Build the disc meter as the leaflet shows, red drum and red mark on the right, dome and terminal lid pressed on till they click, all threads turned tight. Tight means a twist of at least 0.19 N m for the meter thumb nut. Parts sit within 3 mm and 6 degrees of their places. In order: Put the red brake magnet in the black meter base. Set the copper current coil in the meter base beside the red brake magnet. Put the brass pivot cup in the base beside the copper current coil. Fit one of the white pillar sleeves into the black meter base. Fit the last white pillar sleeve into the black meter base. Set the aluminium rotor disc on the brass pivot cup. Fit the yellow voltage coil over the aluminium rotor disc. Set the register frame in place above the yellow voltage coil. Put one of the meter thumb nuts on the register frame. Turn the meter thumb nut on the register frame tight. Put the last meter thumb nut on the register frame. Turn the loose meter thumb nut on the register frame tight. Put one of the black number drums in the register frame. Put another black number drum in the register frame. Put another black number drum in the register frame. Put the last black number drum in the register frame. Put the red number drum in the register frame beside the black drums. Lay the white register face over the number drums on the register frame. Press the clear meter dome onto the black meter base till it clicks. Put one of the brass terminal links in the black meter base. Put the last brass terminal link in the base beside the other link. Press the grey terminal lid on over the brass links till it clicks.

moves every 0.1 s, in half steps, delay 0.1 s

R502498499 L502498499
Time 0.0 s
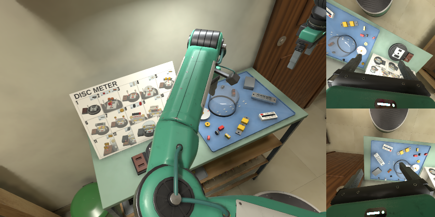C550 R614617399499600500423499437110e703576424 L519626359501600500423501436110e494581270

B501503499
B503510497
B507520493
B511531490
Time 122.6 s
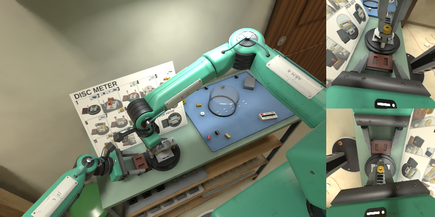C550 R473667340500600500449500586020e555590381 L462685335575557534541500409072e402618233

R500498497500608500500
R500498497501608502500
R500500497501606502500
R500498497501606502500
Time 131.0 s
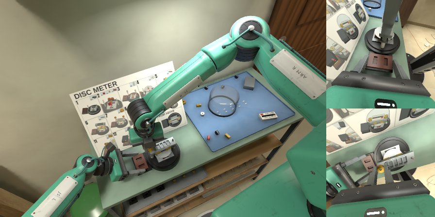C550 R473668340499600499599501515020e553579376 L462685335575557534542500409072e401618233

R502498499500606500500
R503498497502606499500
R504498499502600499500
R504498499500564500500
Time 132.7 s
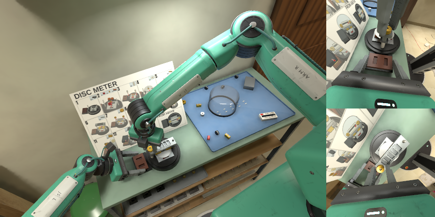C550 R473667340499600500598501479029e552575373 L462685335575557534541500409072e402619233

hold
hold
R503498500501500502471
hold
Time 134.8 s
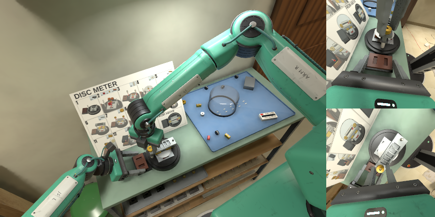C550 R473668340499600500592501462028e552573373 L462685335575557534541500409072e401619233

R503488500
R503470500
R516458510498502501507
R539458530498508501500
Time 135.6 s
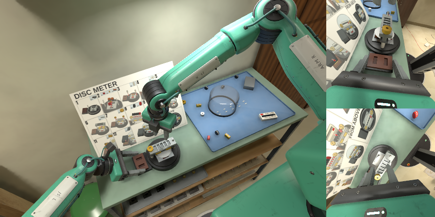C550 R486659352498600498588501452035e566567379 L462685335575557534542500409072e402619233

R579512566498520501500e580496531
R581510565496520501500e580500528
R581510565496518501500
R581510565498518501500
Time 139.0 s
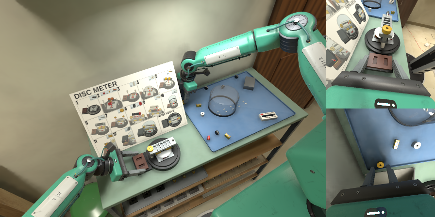C550 R510681416487599495541501409035e600589397 L462685335575557534542500409072e402619233

R502522499
R502520499
R503514500
R503506500
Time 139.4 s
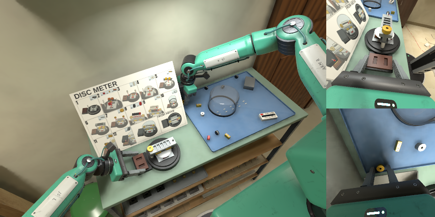C550 R510686416487599495541501409035e599591398 L462685335575557534542500409072e402619233

hold
R502500499500500500465
hold
hold
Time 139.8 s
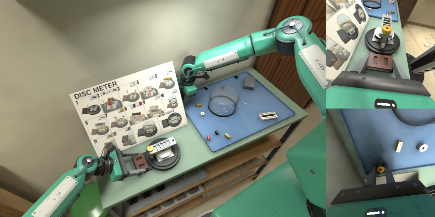C550 R509687416487599495541501409022e599592398 L462685335575557534542500409072e402619233

R504498499
hold
hold
hold
R502480499
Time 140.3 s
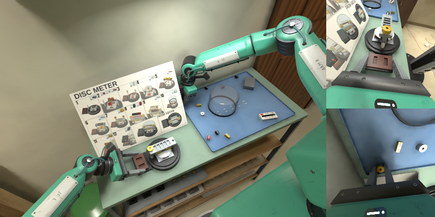C550 R510687416487599495541500409021e599592398 L462685335575557534542500409072e402619233

R503458500
R510432496501498502500
R521416490500496500500
R540414481500488500500
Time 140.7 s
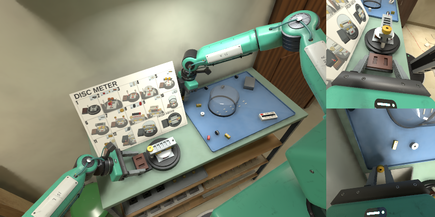C550 R511676416487599495542501409021e602588397 L462685335575557534542500409072e402619233

R553424470498480501500
R542438445498474501500
R517452425499470498500
R485468410499468498500e482474492
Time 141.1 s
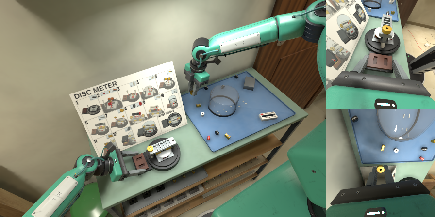C550 R519662407487599493555501417021e614579395 L462685335575557535542500409072e402619233

R465478405499470498500
R458482406500472500500
R460484408500472500500
R461484407500472500500
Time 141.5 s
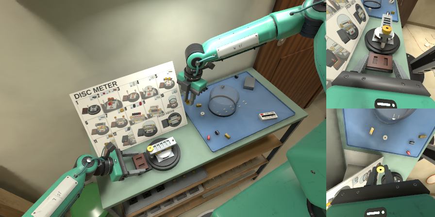C550 R512657387490599491572501431021e608574393 L462685335575557535542500409072e402619233

R460482405498470501500
R458482406498470501500
R460484408500472500500
R461490409500474500500
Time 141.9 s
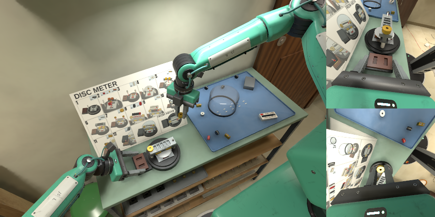C550 R502654367492599489586501448021e596571391 L462685335575557535542500409072e402619233

R465500417498474501500
R473520439498480501500
R486540462498488501500
R496544483
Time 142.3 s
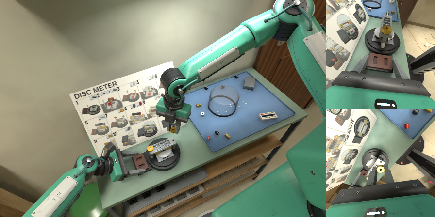C550 R495656352494599487593501463021e583571388 L462685335575557535542500409072e402619233

R502540493
R503522497
R503506500
hold
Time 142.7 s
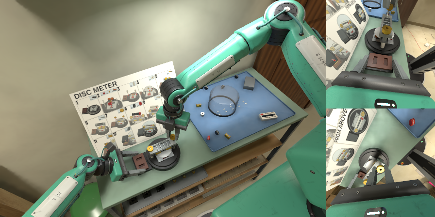C550 R495663350494599487593501464021e579575389 L462685335575557535542500409072e402618233

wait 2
R503502500
R503506500
R503506500
R502504499
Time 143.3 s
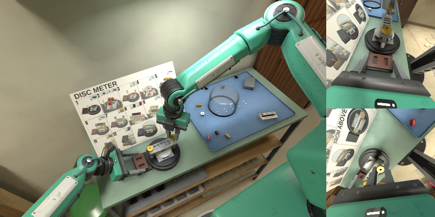C550 R495664350494599487593501464021e579575389 L462685335575557535542500409072e402619233

R503506497
R504506499
R503506500
R503506500
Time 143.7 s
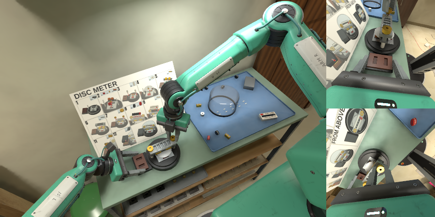C550 R495666350494599487593501464021e579576389 L462685335575557535542500409072e402619233

hold
hold
R503500500500500500510
R503500500500500500508
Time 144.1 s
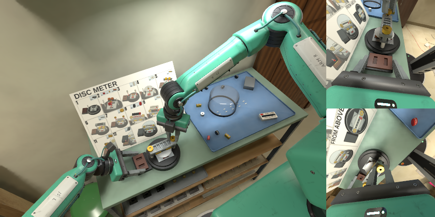C550 R495666350494599487593501464021e579577389 L462685335575557535542500409072e401618233

hold
hold
R502498499503500500500
R502498499509500498500e483482486
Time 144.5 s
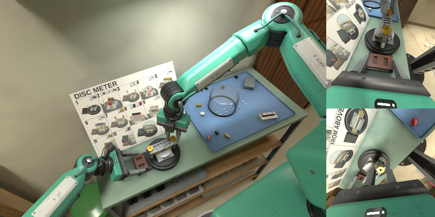C550 R495667350494599487593501464029e579577389 L462685335575557535542500409072e402619233

R503496500515500495500
R502496499518500493500
R503498500516500494500
R503498500510500496500
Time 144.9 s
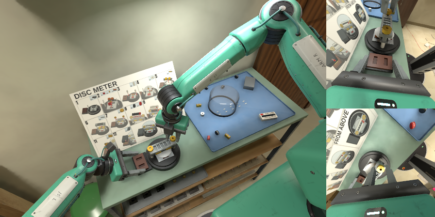C550 R495666350498600497593501464029e574572385 L462685335575557535542500409072e402619233

hold
hold
hold
R502498499500456500500
R502498499500412500500
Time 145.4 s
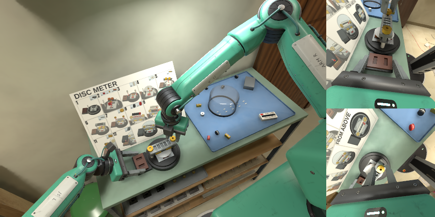C550 R495666351499600500593501464029e572570383 L462685335575557535542500409072e402619233

R503500500500396500500
R504500499500396500500
R503498497500394500500
R502498499500394500500e504524510
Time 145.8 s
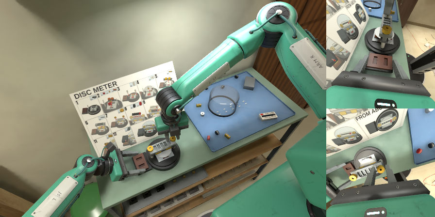C550 R495666351499600500595500533029e574576387 L462685335575557535542500409072e402619233

R502498499500394500500
R502498499500394500500
R503500500500394500500
R503500500500394500500
